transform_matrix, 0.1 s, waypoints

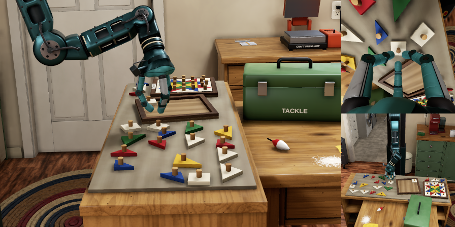R 448 0 975, 0 0 -100, -44 90 0, 21, tips 0 -19 152, 17 10 152, -16 10 152. Base. Camera 524 -1511 1407, -3 96 -29, 100 2 -3
matrix: -0.899 -0.437 0.005 0.448 -0.437 0.899 -0.002 0.000 -0.003 -0.004 -1.000 0.975; gripper: 0.021; thumb: 0.000 -0.019 0.152; index: 0.017 0.010 0.152; middle: -0.016 0.010 0.152
base: 0.000 0.000 0.000

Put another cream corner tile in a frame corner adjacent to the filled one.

matrix: -0.899 -0.437 -0.002 0.447 -0.437 0.899 -0.008 0.001 0.006 -0.006 -1.000 0.952; thumb: 0.000 -0.018 0.152; index: 0.016 0.009 0.152; middle: -0.016 0.009 0.152
base: 0.000 0.000 -0.001
